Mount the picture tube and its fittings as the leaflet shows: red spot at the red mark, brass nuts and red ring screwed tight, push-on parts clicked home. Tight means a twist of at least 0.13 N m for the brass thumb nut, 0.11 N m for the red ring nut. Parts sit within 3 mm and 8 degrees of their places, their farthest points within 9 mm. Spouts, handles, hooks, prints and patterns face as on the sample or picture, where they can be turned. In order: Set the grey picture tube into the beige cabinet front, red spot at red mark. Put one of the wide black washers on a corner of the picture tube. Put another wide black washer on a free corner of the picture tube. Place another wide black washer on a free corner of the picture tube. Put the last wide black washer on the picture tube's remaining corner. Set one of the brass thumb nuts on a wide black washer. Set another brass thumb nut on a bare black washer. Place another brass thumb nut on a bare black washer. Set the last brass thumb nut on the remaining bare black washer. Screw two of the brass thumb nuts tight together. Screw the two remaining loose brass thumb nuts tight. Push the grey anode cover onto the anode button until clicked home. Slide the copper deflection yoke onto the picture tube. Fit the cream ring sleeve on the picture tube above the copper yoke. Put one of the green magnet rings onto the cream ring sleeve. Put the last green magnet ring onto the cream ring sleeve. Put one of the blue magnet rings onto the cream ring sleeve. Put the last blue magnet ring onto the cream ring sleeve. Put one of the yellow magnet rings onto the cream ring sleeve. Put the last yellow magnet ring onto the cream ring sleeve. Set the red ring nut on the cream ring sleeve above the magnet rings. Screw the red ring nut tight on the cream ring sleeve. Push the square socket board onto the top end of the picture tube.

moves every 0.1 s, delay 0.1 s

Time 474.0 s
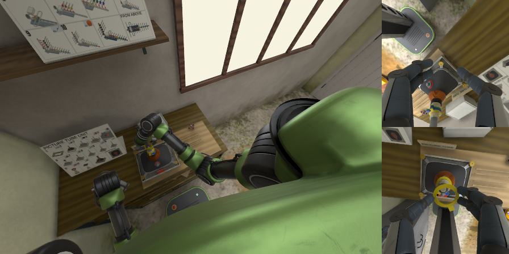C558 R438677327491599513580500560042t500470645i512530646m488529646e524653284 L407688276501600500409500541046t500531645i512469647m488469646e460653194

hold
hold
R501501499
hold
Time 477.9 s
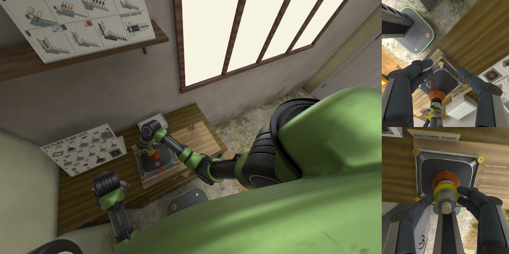C558 R436694328495600508581500558042t500470645i512530646m488530646e523653284 L407688276501600500409500541046t500531645i512469647m488469646e460653194

hold
hold
hold
R501503499500500499500
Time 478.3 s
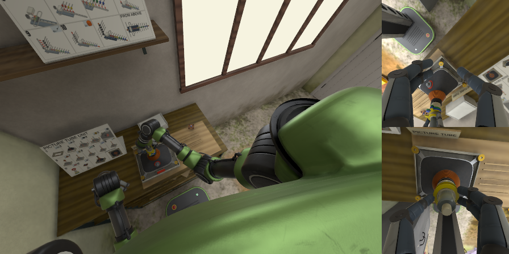C558 R436695328497600506581499558042t500470645i512530646m488530646e522652285 L407688276501600500409500541046t500531645i512469647m488469646e460653194

R501507499500500498500
R501509499
R501508499
R501505499
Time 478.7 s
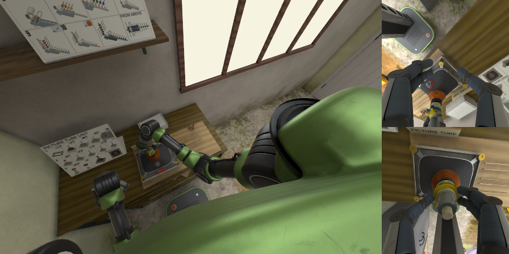C558 R436697328498600505581498558042t500470645i512530646m488530646e521652286 L407688276501600500409500541046t500531645i512469647m488469646e460653194

hold
R501501499
hold
hold
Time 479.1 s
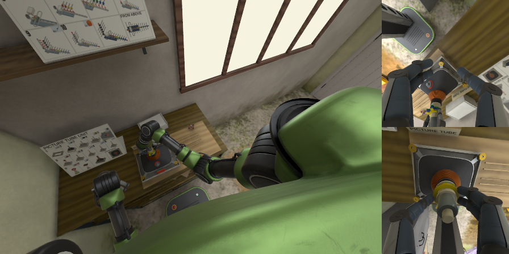C558 R436698328498600506581498558042t500470645i512530646m488529646e521652286 L407688276501600500409500541046t500531645i512469647m488469646e460653194

Rt500505499i500496499m500496499
Rt500499500i500499500m500500501
Rt500498500i500501500m500501500
Rt500497500i500503500m500503500
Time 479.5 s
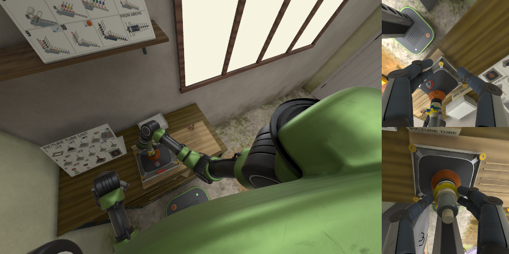C558 R436698328498600506581498558045t500469645i512531646m488531646e521652285 L407688276501600500409500541046t500531645i512469647m488469646e460653194

Ri500503500
Rt500498500
Rt500498500i500501500m500502500
hold
hold
Rt500499500
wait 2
R501490499t500497500i500503500m500503500
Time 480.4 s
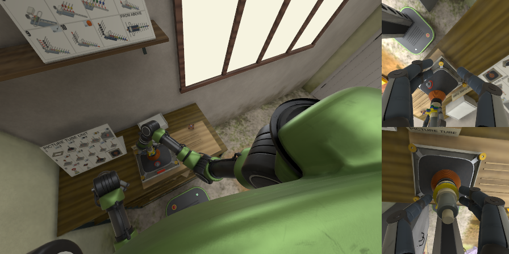C558 R436698328498600506581498558051t500465645i512534646m488534646e521652285 L407688276501600500409500541046t500531645i512469647m488469646e460653194

R504482497
R514481490
R528489483500499499500t500499501
R543505477499500499500
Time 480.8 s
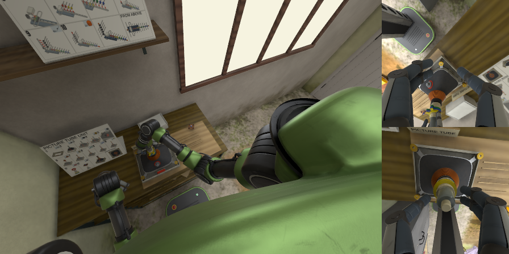C558 R439693325498600506581498558057t500463645i512536646m488536646e524653284 L407688276501600500409501541046t500531645i512469647m488469646e460653193

R553520474
R559530475498502500500
R562534479498503500500
R564534485498506500500
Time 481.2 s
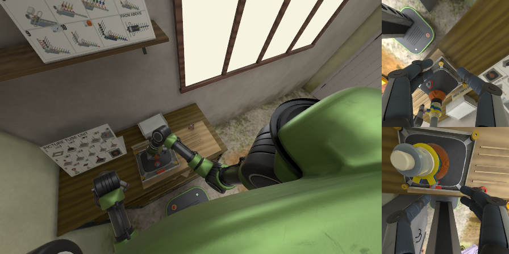C558 R456701318499600504582499557057t500462646i512536646m488536646e539657274 L407688276501600500409500541046t500531645i512469647m488469646e460653194

R565534491498508499500
R565535499499511499500
R564536505499513499500
R562538512499516500500
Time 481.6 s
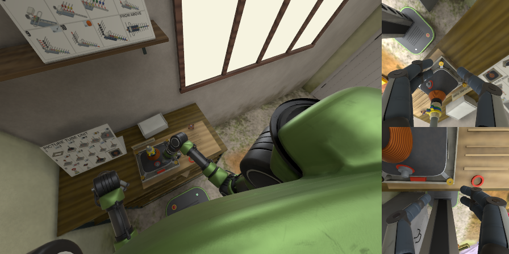C558 R474711316499600502587499550057t500462646i512536646m488536646e550658265 L407688276501600500409500541046t500531645i512469647m488469646e460653194

R559541517499517500500
R556543521499519500500
R552545524499519499500
R545547523499518499500
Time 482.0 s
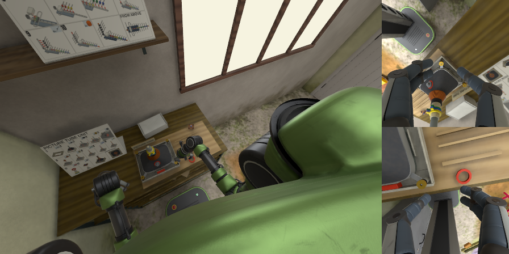C558 R493724322499600501595501533057t500462646i512536646m488536646e555656255 L407688276501600500409500541046t500531645i512469647m488469646e460653194

R536547521500515499500
R524541514500510499500
R513531508
R506519503
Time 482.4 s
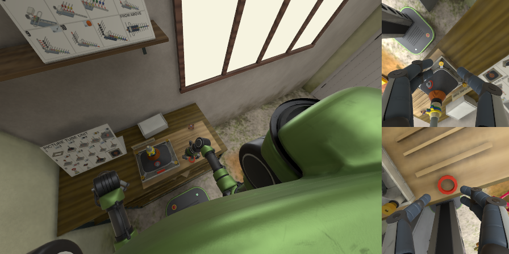C558 R504738328500600499598500517057t500462646i512536646m488536646e552656254 L407688276501600500409500541046t500531645i512469647m488469646e460653194

R502510500
hold
hold
R500500500
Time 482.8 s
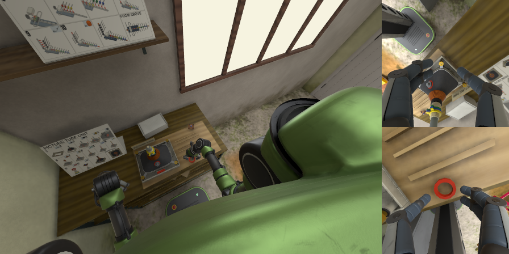C558 R505742328500600500599500517057t500462646i512536646m488536646e551657256 L407688276501600500409500541046t500531645i512469647m488469646e460653194

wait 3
R499506500
R499512500
R499516500
R500516500
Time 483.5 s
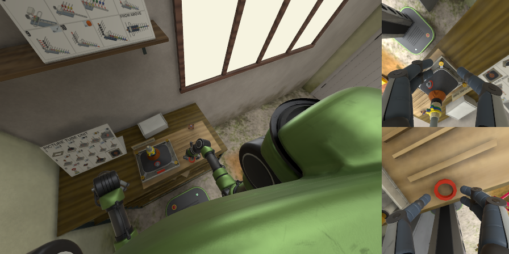C558 R505744328500600500599500517057t500462646i512536646m488536646e551657257 L407688276501600500409500541046t500531645i512469647m488469646e460653194

R500514499
R500511499
hold
R500503499
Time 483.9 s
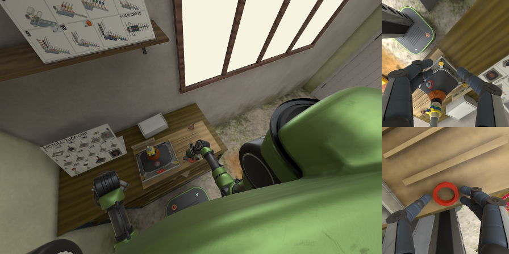C558 R504749328500600499599500517057t500462646i512536646m488536646e550657258 L407688276501600500409500541046t500531645i512469647m488469646e460653194

hold
hold
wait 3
Rt500505500i500495501m500495501
hold
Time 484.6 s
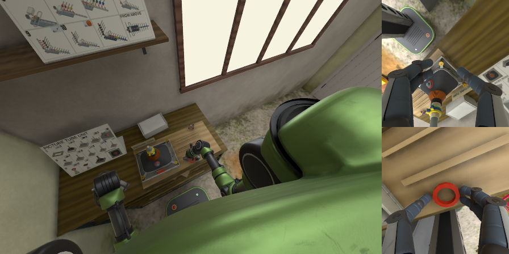C558 R504749328500600500599500517057t500463646i512536646m488536646e550657259 L407688276501600500409500541046t500531645i512469647m488469646e460653194

Rt500505500i500495500m500495500
R500500500t500505500i500495500m500495500
Rt500506500i500494500m500494500
Rt500501500i500495500m500499500
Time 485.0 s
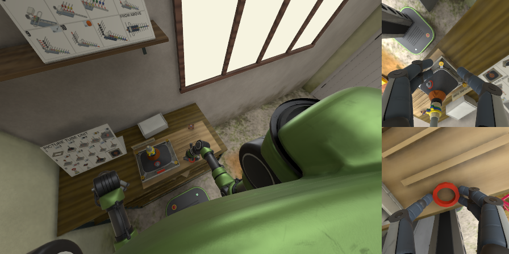C558 R504749328500600500599500517047t500468646i512532647m488531647e550657259 L407688276501600500409500541046t500531645i512469647m488469646e460653194

Rt500503499i500497499m500498499
Rt500508498i500494499m500494499
Rt500512497i500492498m500491498
Ri500491498
Rt500511497m500490498
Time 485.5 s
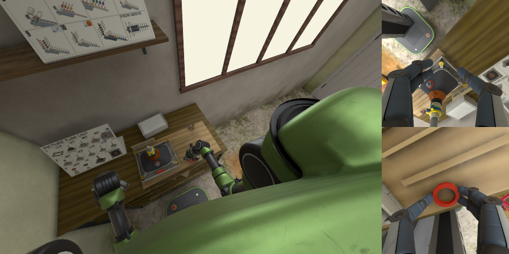C558 R504749328500600500599500517045t500469645i512531647m488531647e550657259 L407688276501600500409500541046t500531645i512469647m488469646e460653194

Ri500490498
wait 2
R500491499
R499481498
R493466494500496501500
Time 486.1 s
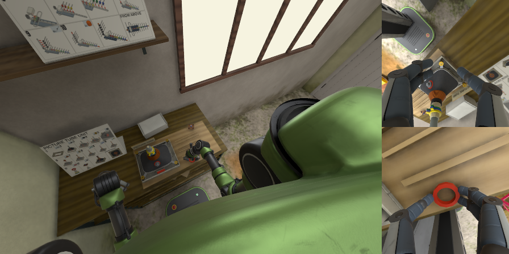C558 R504749328500600500599500517045t500469645i512531647m488531647e550657258 L407688276501600500409500541046t500531645i512469647m488469646e460653194

R484456489500490501500
R472451482500483500500
R462449477500478500500
R456450475500475500500
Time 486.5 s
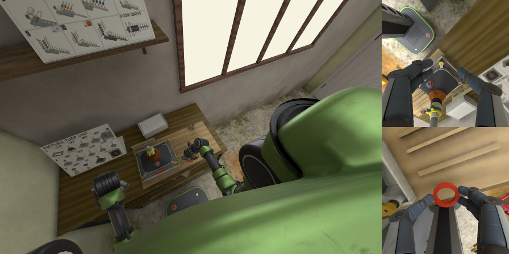C558 R500737326500600500597500525045t500469645i512531647m488531647e552657255 L407688276501600500409500541046t500531645i512469647m488469646e460653194

R452450477500474500500
R450449480500474500500
R449448484499476500500
R449448488499478501500
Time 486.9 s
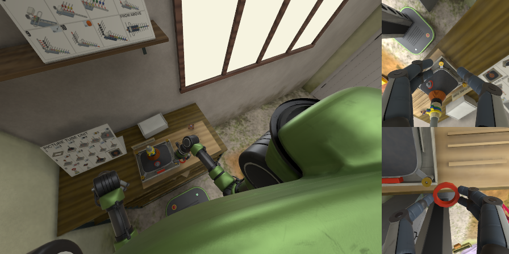C558 R485721319500600501586499551045t500469645i512531647m488531647e553657260 L407688276500600500409500541046t500531645i512469647m488469646e460653194

R448447493499480501500
R448447497499482501500
R448447502500483500500
R448448508500485500500
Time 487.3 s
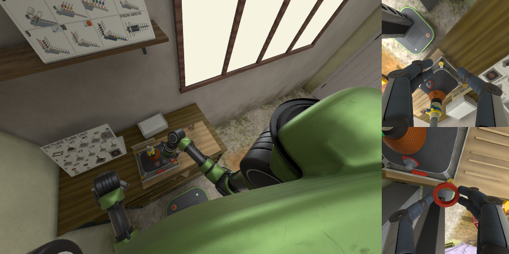C558 R466702316500600500570500571045t500469645i512531647m488531647e541657273 L407688276500600500409500541046t500531645i512469647m488469646e460653194

R449448512500487501500
R450448517500488501500
R451450519500489501500
R453456522500491501500
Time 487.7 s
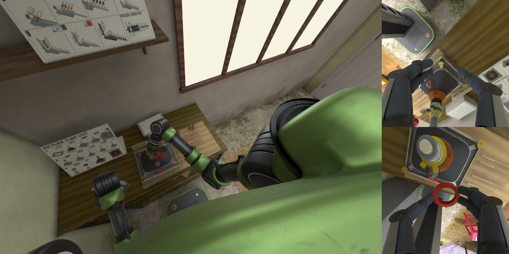C558 R452688320499600500560500580045t500469645i512531647m488531647e529655282 L407688276501600500409500541046t500531645i512469647m488469646e460653194

R457465522500492500500
R469483517
R483499510
R494507504500499500500
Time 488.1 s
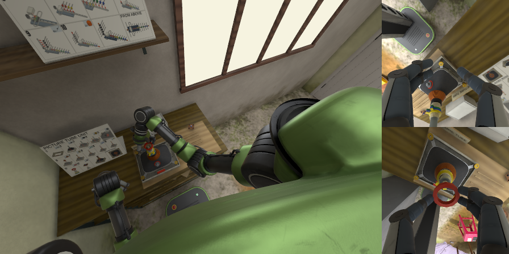C558 R438676327499600500552500585045t500469645i512531647m488531647e513648293 L407688276501600500409500541046t500531645i512469647m488469646e460653194

R499506500
R501503499
hold
hold
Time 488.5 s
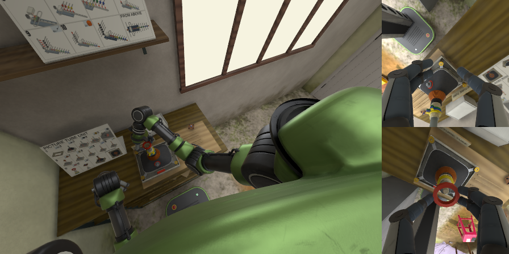C558 R436678328499600500552500586045t500469645i512531647m488531647e512647293 L407688276501600500409500541046t500531645i512469647m488469646e460653193

hold
hold
R501507499
R502514498500500499500
R502523498
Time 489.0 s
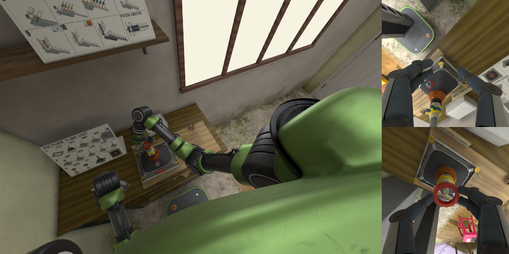C558 R436679328499600500552500586045t500469645i512531647m488531647e512647293 L407688276501600500409500541046t500531645i512469647m488469646e460653193

R502526499
R501525499
R501521500
R501513499
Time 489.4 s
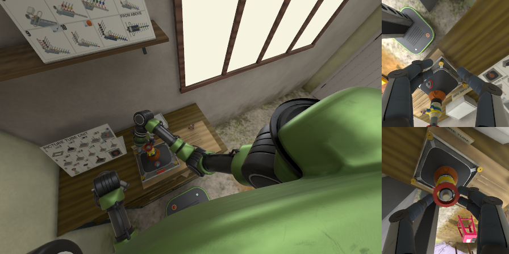C558 R436686328501600500552500586045t500469645i512531647m488531647e513648292 L407688276501600500409500541046t500531645i512469647m488469646e460653194

R501507499
hold
hold
hold
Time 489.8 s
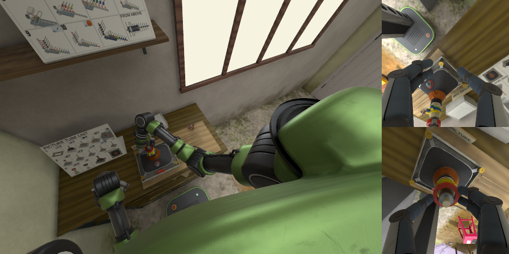C558 R436690328500600500552500586045t500469645i512531647m488531647e514648292 L407688276501600500409500541046t500531645i512469647m488469646e460653194

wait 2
R502502500
R502504500
R502506500
R501506499
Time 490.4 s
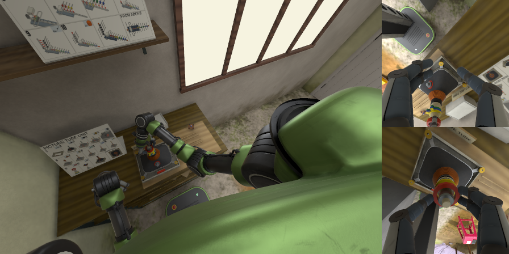C558 R436691328500600500552500586045t500469645i512531647m488531647e514648292 L407688276501600500409500541046t500531645i512469647m488469646e460653194

R501504499
R501503499
R501501499500500501500
R501501499
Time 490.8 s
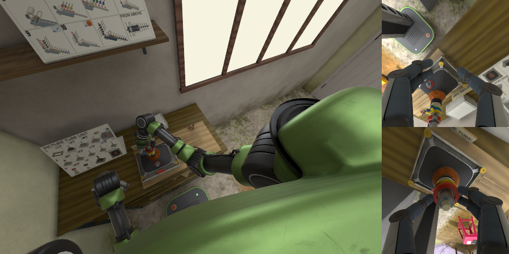C558 R436692328500600500552500586045t500469645i512531647m488531647e514648292 L407688276501600500409500541046t500531645i512469647m488469646e460653194

hold
R501501499
hold
R501501500
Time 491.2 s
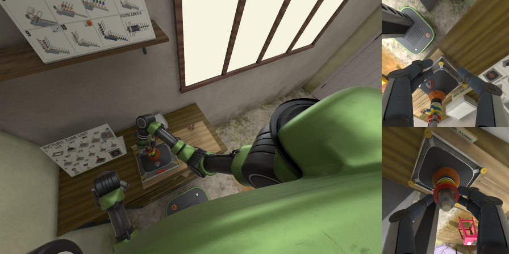C558 R436693328500600500552500586045t500469645i512531647m488531647e514649292 L407688276501600500409500541046t500531645i512469647m488469646e460653194

hold
hold
Rt500510499
hold
hold
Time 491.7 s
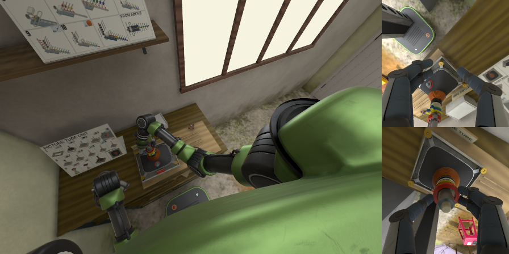C558 R436693328500600500552500586045t500469645i512531647m488530647e514649292 L407688276501600500409500541046t500531645i512469647m488469646e460653194

R501502499502500500500
R501504498504502500500
R501504498504513500500
R501503499503528500500
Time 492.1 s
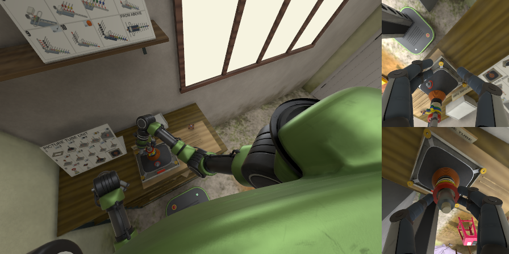C558 R436694328500600502553498585045t500469646i512531647m488530647e515649290 L407688276501600500409500541046t500531645i512469647m488469646e460653194

R500503499502545500500
R500503500501556500500
R500502500500557500500
R500502500500551500500
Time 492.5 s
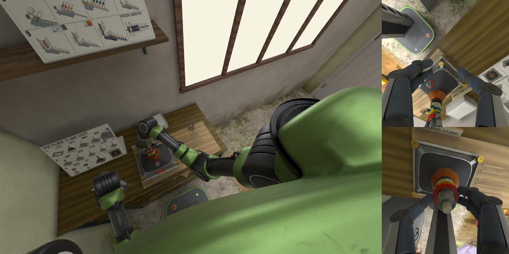C558 R436694328502600504585496552044t500469646i512531647m488530647e520652286 L407688276501600500409500541046t500531645i512469647m488469646e460653194

R501502500500535501500
hold
R501502499501508500500
hold
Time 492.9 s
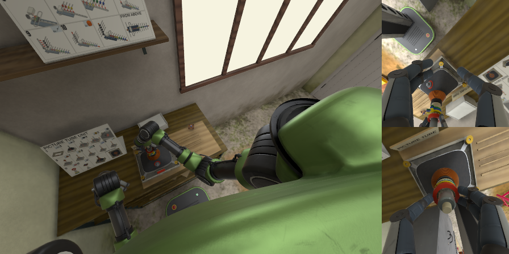C558 R436694328502600502598497518045t500469646i512531647m488530647e523653283 L407688276501600500409500541046t500531645i512469647m488469646e460653194

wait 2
Rt500505499i500495499m500495499
Rt500501500i500499500m500499500
Rt500498500i500501500m500501500
Rt500497500i500503500m500503500
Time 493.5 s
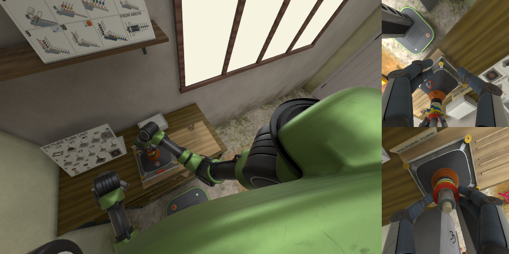C558 R436694328503600503599497515046t500469646i512532647m488531647e523653283 L407688276501600500409500541046t500531645i512469647m488469646e460653194

Rt500496500i500504500m500504500
Rt500492500i500508500m500508500
Rt500492500m500508500
hold
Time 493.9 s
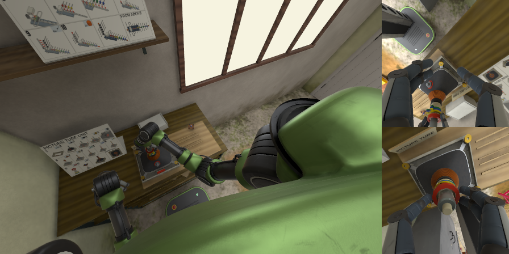C558 R436694328503600503599497515058t500462646i512538647m488537647e523653283 L407688276501600500409500541046t500531645i512469647m488469646e460653194

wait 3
R501500500
hold
hold
R506500501498500502500t500493500i500508500m500507500
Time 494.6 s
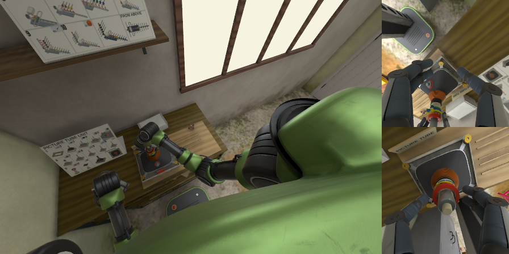C558 R436694328503600503599496516065t500458646i512541647m488541647e523653283 L407688276501600500409500541046t500531645i512469647m488469646e460653194

R511500501497500503500
R515500502497500503500t500494500i500506500m500506500
R514500503
R511500509499500501500
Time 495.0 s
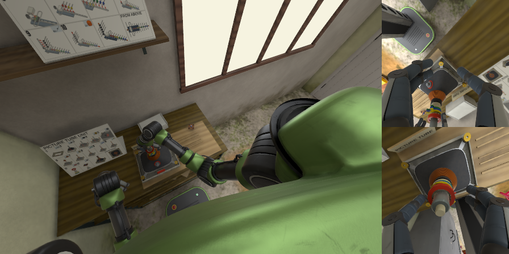C558 R439695328500600500599500516079t500451646i512548647m488547647e526654282 L407688276501600500409500541046t500531645i512469647m488469646e460653194

R507500516
R508500521
R512500522
R518499519t500502500
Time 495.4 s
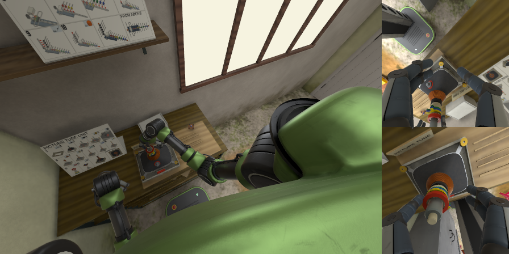C558 R442695334500600500599500516082t500449645i512548647m488548647e526654284 L407688276501600500409501541046t500531645i512469647m488469646e460653194

R522499513t500503500
R526499507
R527500500
R526500493t500503500
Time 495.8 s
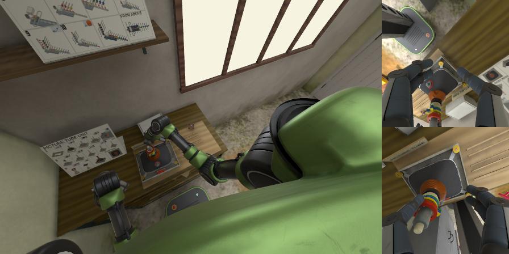C558 R448695338500600500599500515081t500450645i512548647m488548647e528654284 L407688276501600500409501541046t500531645i512469647m488469646e460653193

R524500486
R519499481t500501500
R515499477t500499500
R508499475t500498500
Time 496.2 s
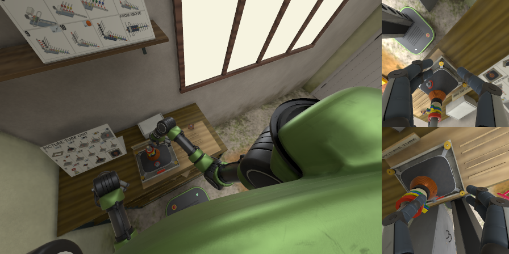C558 R455695334500600500599500515076t500454646i512548647m488548647e535656278 L407688276501600500409500541046t500531645i512469647m488469646e460653193

R502499474t500497500
R495500474t500496500
R489500476t500495500
R483500480t500494500
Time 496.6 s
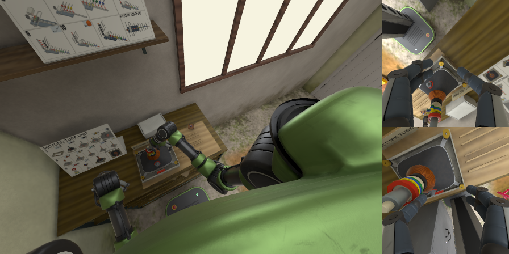C558 R455695326500600500599500515076t500455646i512548647m488548647e537657275 L407688276500600500409500541046t500531645i512469647m488469646e460653194

R479499484
R475499491t500493500
R473499498t500494499
R474499505
